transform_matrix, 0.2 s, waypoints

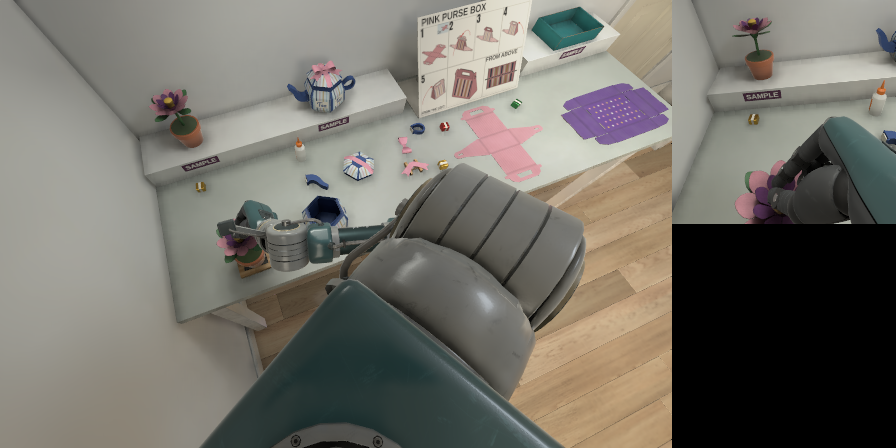R 442 -109 185, 46 48 -75, 70 -72 -3, 0, tips 15 39 125, 16 52 126, 6 43 74, -10 40 66, -22 39 59. Base. Head -50 65. Camera 91 -50 804, 27 -32 -91, -76 -65 0
matrix: 0.551 0.696 0.460 0.442 0.505 -0.717 0.481 -0.109 0.664 -0.033 -0.747 0.185; gripper: 0.000; thumb: 0.015 0.039 0.125; index: 0.016 0.052 0.126; middle: 0.006 0.043 0.074; ring: -0.010 0.040 0.066; little: -0.022 0.039 0.059
base: 0.000 0.000 0.000
head: -0.870 1.134

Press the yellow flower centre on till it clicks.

matrix: 0.533 0.696 0.481 0.439 0.518 -0.718 0.466 -0.109 0.669 0.001 -0.743 0.177; thumb: 0.016 0.048 0.122; index: 0.018 0.042 0.123; middle: 0.006 0.043 0.073; ring: -0.010 0.040 0.065
